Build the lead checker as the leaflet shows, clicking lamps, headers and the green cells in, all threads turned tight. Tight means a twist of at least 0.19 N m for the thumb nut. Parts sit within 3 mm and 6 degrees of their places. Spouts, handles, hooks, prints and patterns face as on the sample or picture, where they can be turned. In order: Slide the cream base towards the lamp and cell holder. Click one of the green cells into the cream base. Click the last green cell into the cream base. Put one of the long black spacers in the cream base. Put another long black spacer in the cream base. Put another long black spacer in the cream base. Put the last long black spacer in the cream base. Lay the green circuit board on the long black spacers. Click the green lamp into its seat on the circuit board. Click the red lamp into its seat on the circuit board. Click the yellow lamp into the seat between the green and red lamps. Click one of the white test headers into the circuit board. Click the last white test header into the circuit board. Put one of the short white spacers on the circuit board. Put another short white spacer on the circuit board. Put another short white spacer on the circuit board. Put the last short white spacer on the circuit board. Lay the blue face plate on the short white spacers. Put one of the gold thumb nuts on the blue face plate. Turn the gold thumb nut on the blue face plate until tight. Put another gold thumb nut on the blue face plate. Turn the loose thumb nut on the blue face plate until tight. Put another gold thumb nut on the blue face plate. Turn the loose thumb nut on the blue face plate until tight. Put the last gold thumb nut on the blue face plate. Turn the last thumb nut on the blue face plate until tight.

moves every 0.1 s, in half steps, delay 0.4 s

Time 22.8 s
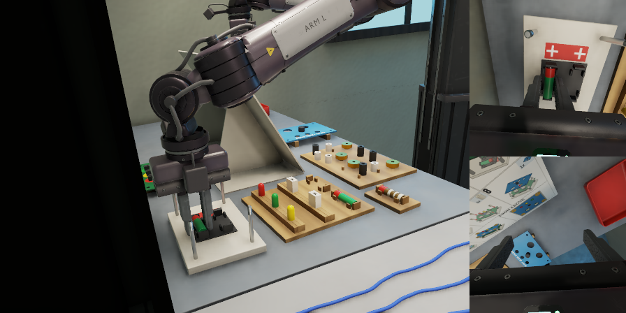C521 R504531514500600500511500599110e591498523 L478577371500600500594500534020e557490398

hold
hold
L502498500500500500480
hold
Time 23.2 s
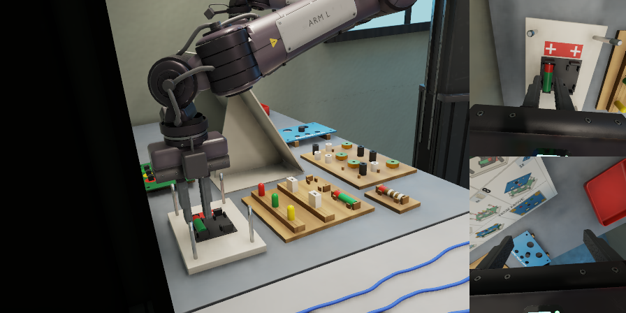C521 R505531514500600500511500599110e591498523 L479572372500600500594500534020e559492400

hold
hold
hold
hold
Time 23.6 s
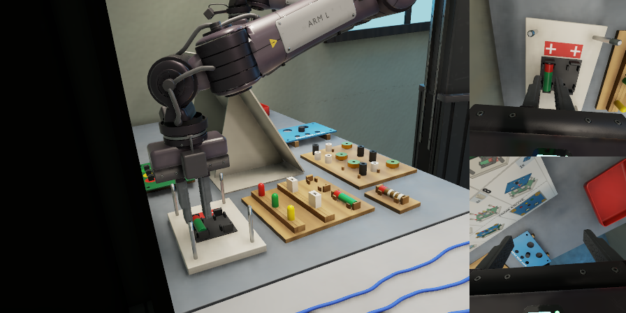C521 R504531514500600500511500599110e591498523 L478572371500600500594500534020e559492400

L502502502
L502512502
L502520502
L504526502
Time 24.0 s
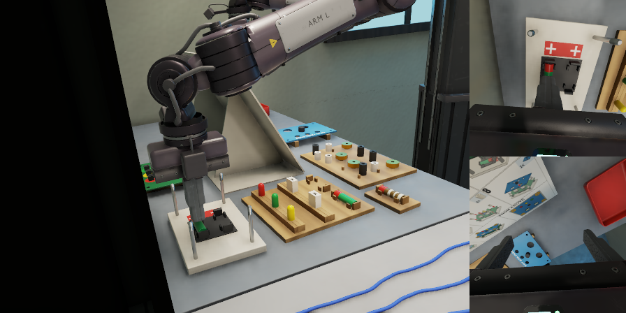C521 R504531514500600500511500599110e591498523 L478572371500600500594500534000e559492400

L504528502
hold
hold
hold
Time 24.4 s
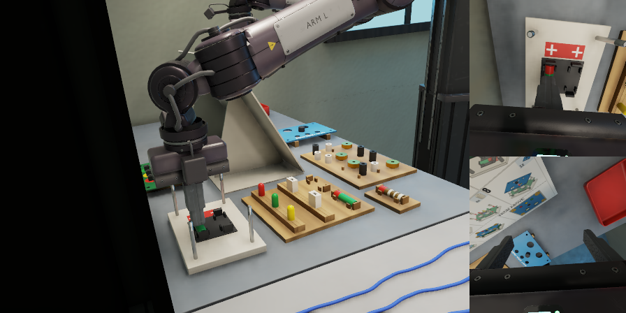C521 R505531514500600500511500599110e591498523 L478574371500600500594500534000e558491399

hold
L506504502
L504478502
L502442502
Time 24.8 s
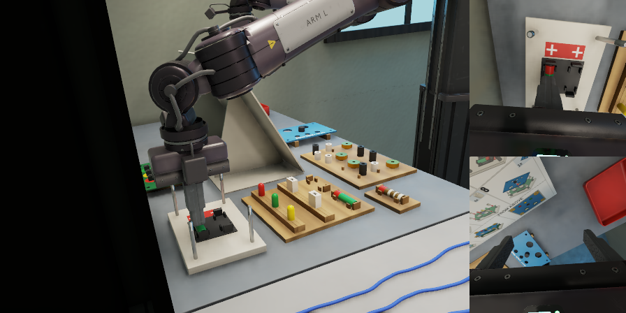C521 R505531514500600500511500599110e591498523 L478574371500600500594500534000e557490399

L508416503500500502526
L525426508498500500500
L543448513496498500500
L575474521494498498500
